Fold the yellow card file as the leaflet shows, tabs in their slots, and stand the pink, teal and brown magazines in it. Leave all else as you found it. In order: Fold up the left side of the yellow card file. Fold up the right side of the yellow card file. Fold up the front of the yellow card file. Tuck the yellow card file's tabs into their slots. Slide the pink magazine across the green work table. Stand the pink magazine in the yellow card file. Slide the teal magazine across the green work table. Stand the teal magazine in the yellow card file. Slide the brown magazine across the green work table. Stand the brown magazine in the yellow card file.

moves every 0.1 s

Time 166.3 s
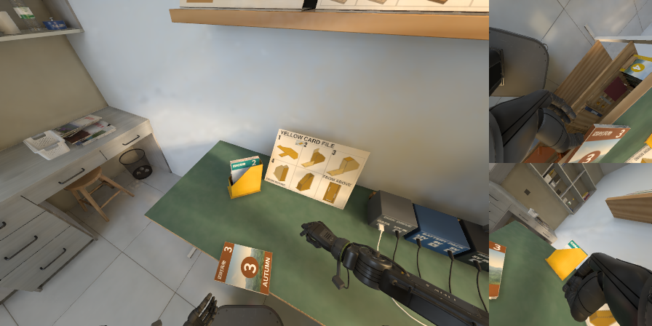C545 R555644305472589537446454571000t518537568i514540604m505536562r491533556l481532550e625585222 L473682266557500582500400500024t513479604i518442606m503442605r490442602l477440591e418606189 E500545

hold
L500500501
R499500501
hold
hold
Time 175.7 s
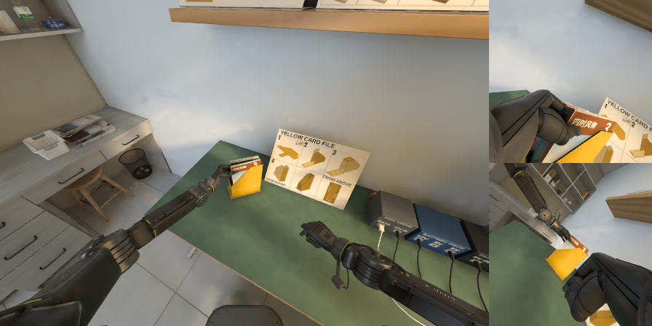C545 R555644304472589537446454571000t518537568i514540604m505536562r491533556l481532550e625585222 L494636373594519528526513404001t514469604i518455606m503455605r490457601l478459591e423607278 E500545

L499512499e509503500
L499504499e506503499
Le503502499
hold
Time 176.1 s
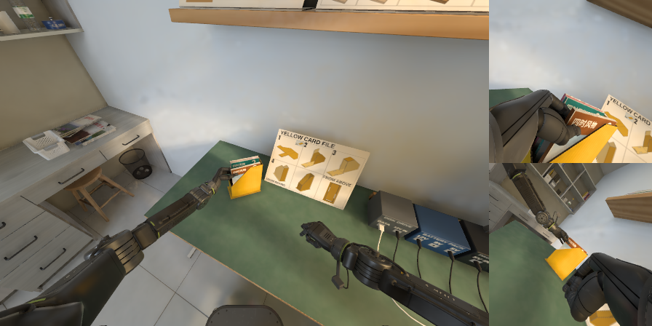C545 R555645304472589537446454571000t518537568i514540604m505536562r491533556l481532550e624585222 L494639373594520528526513404001t514469604i518455606m503455605r490457601l478459591e425608278 E500545

hold
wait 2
Lt501477490i499516493m500502499r500502499l500501500
Lt499500500i500501500m500501500r500501500l499500500
Lt500501500i501499500m500499500r500499500l500499500
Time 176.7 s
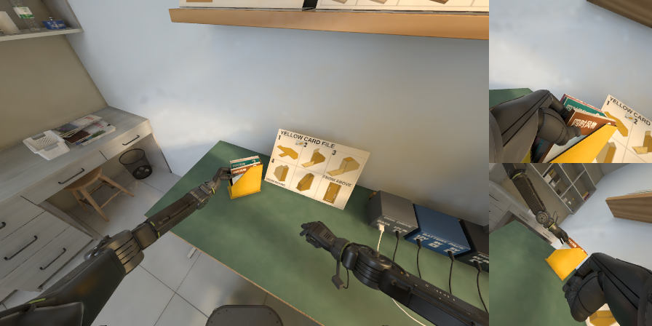C545 R555644305472589537446454571000t518537568i514540604m505536562r491533556l481532550e624585222 L494639373594520528526513404004t513471605i516453606m502455605r489457602l477459592e425608278 E500545

Lt501501500i503498500m500498500r500498500l500498500
Lt500501499i501498499r500497500l500497500
Lt500501500i500497500m500497500r500497500l500497500
Lt499505499i500493499m500494500r500493500l500489500
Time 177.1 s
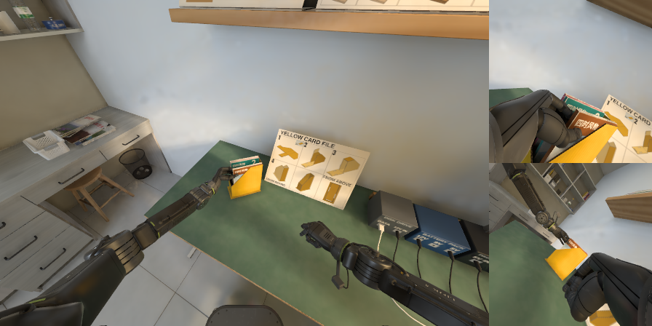C545 R555644305472589537446454571000t518537568i514540604m505536562r491533556l481532550e624585222 L494639373594519528526513404008t514473604i517451606m503453605r490454601l477455592e425608278 E500545

Lt499503500i500495500m500493500
Lt499501500i500497499m501493500r500495501
Lm501495501
L490498496i500501500m501496501l500499500
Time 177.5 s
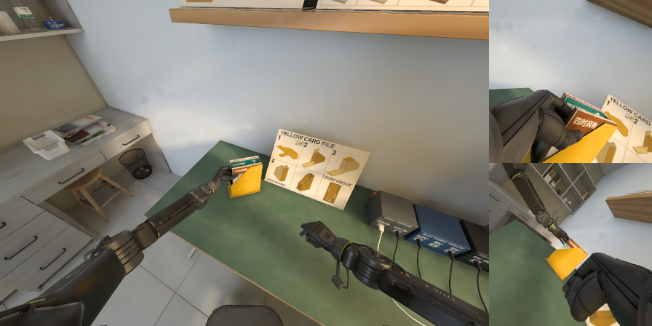C545 R555644305472589537446454571000t518537568i514540604m505536562r491533556l481532550e624585222 L494639373594519528526513404016t513475604i517447605m503447605r490448602l477446592e425608278 E500545

L474496491r500499500l500499500
L457494486m500500501
L448492483m500502500
L455493484m500503500
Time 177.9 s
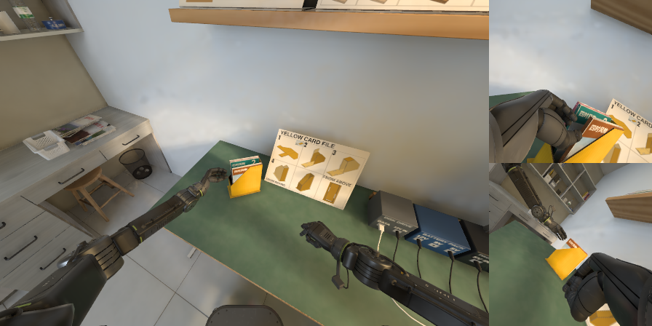C545 R555644305472589537446454571000t518537568i514540604m505536562r491533556l481532550e625585222 L480637369594520529527513404015t513474604i517447605m504445606r490447602l477445592e416606274 E500545

L472496489
hold
hold
hold
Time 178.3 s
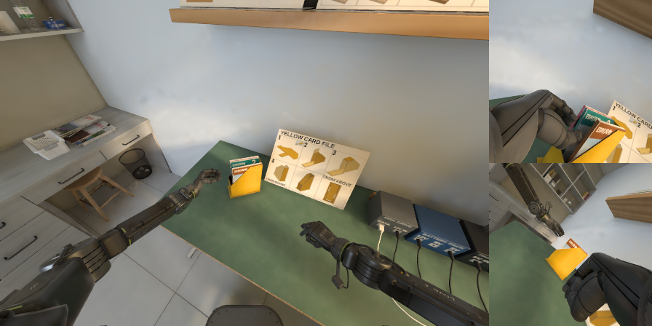C545 R555645305472589537446454571000t518537568i514540604m505536562r491533556l481532550e625585222 L475637367594519528526513404014t513474604i517447605m504447606r490447602l477445592e410604271 E500545

hold
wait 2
L499499499
hold
hold
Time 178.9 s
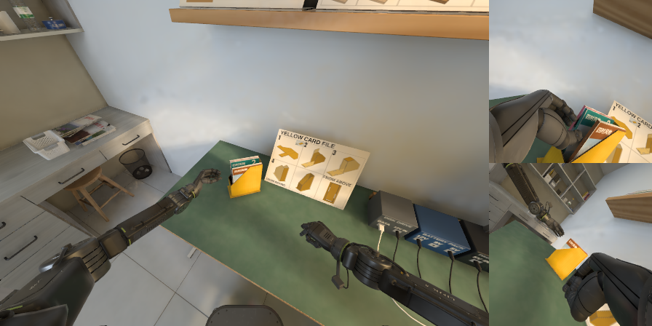C545 R555644305472589537446454571000t518537568i514540604m505536562r491533556l481532550e625585222 L475637367594519528526513404014t513474604i517447605m504447606r490447602l477445592e410604272 E500545

L492499497t500505500i500494500m500495500r500494500l500494500
L485499495t500511500i500489500m500489500r500490500l500489500
L479499494t500513500i500487500m500487500r500489500l500487500
L479499493r500491500l500492500
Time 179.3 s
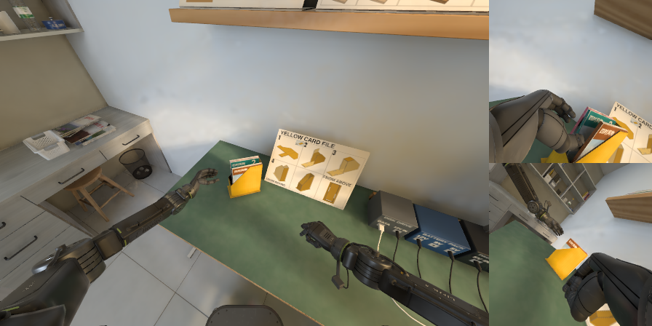C545 R555644305472589537446454571000t518537568i514540604m505536562r491533556l481532550e624585222 L472637366594520528526513404028t513481604i518440606m504440606r489440602l477437592e408602270 E500545

L478499493l500496500
L479499493
L478499493
L480499493
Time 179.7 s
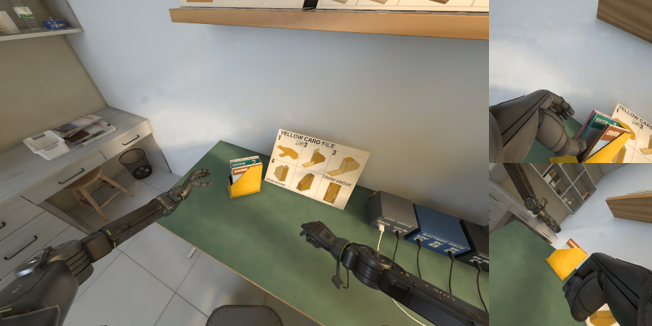C545 R555644305472589537446454571000t518537568i514540604m505536562r491533556l481532550e625585222 L464637364594519528526513404042t513488604i518434606m504433606r489433602l477431592e403600269 E500545

L486500495
L493500497
hold
L499499499
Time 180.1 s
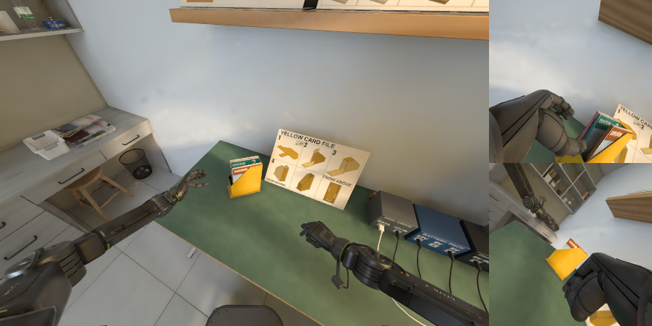C545 R555644305472589537446454571000t518537568i514540604m505536562r491533556l481532550e625585222 L461637363594519528526513404042t513488604i518434606m504433606r489433602l477431592e402599268 E500545

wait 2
Rt500501502i500503501m500500501
Rt499499514i499515503m500501510r500499504l500500501
Rt497484532i500532503m499508527r500501521l501498512
Rt496464534i501540500m498532539r498523542l499509533
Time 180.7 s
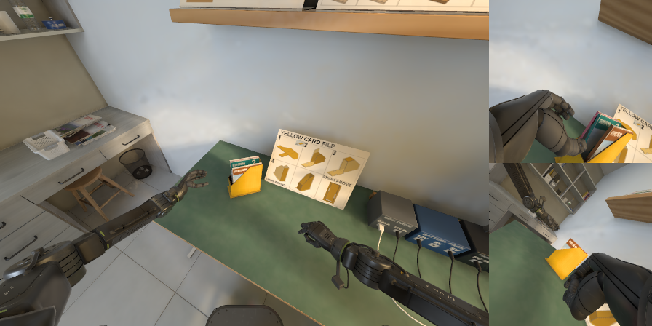C545 R555644305472589537446454571000t517535582i514554608m505537574r492532562l482531553e625585222 L461637363594519528526513404042t513488604i518434606m504433606r489433602l477431592e402599268 E500545

Rt496456522i504535497m499550532r498546542l495536539
Rm500539517r497554524l494553525
Rt499483498m500523502r500532506l496546504
Rt500493498m500510499r500516498l500521496
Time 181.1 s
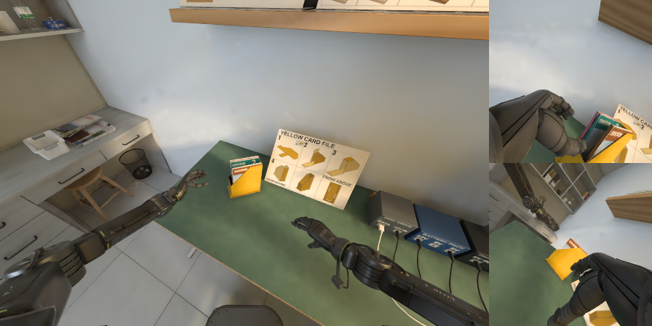C545 R555644305472589537446454571080t513493604i517588605m504583606r489583603l476578590e625585222 L461637363594519528526513404042t513488604i518434606m504433606r489433602l477431592e402599268 E500545

Rr501507499l501508496
Rm500504500
Rl500503499
hold
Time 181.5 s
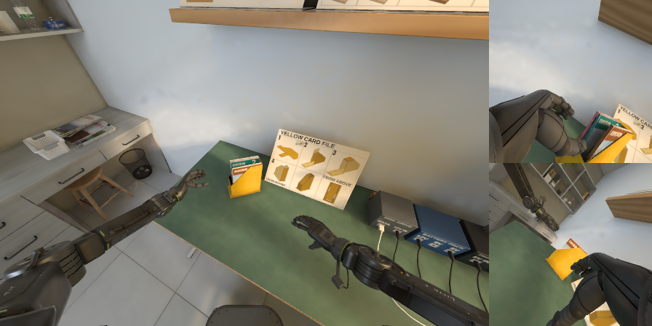C545 R555644305472589537446454571081t513489603i518589604m503590605r490590602l477587586e625585222 L461637363594519528526513404042t513488604i518434606m504433606r489433602l477431592e402599268 E500545

hold
Rl500501499
hold
hold
hold
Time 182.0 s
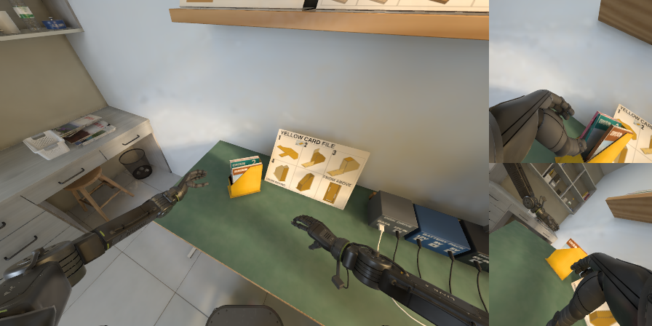C545 R555644305472589537446454571081t513489603i518589604m503590605r490590602l477588585e625585222 L461637363594519528526513404042t513488604i518434606m504433606r489433602l477431592e402599268 E500545

hold
hold
hold
hold
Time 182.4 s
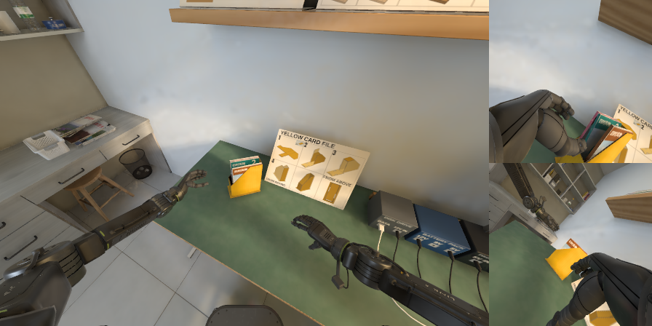C545 R555644305472589537446454571081t513489603i518589604m503590605r490590602l477588585e625585222 L461637363594519528526513404042t513488604i518434606m504433606r489433602l477431592e402599268 E500545

hold
hold
hold
hold
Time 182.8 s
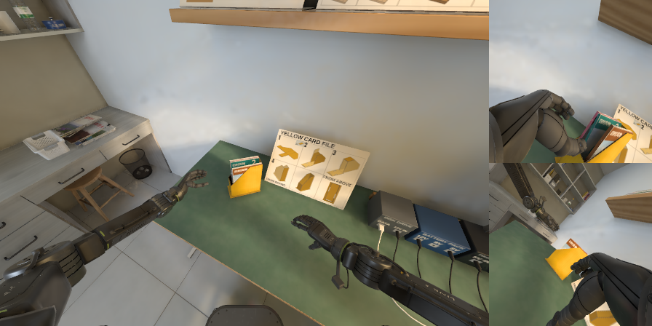C545 R555644305472589537446454571081t513489603i518589604m503590605r490590602l477588585e625585222 L461637363594519528526513404042t513488604i518434606m504433606r489433602l477431592e402599268 E500545

done
